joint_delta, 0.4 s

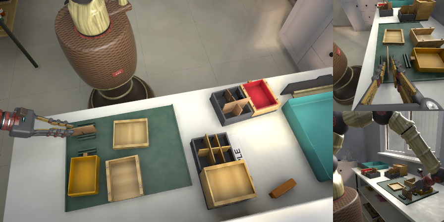R joints 57 25 44 73 41 75 31, 446 -314 77, 31 70 -64, 92 -39 1, 20. Torso joints 166. Camera 939 -173 853, -40 25 -88, 55 84 -1

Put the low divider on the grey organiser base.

R498505503499503493495500
